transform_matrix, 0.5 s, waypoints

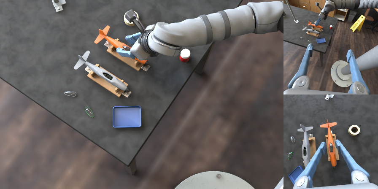R 676 -155 77, 56 7 -82, 13 -99 0, 34. L 362 235 257, 26 -83 -50, -95 -30 0, 124. Camera 290 197 1168, 21 -23 -95, -75 -66 -1
right matrix: 0.818 0.128 0.561 0.676 0.106 -0.992 0.072 -0.155 0.565 0.001 -0.825 0.077; gripper: 0.034
left matrix: 0.150 -0.954 0.259 0.362 -0.476 -0.299 -0.827 0.235 0.867 0.001 -0.499 0.257; gripper: 0.124

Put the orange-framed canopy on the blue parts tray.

right matrix: 0.817 0.127 0.562 0.677 0.105 -0.992 0.072 -0.155 0.567 0.001 -0.824 0.074; gripper: 0.011
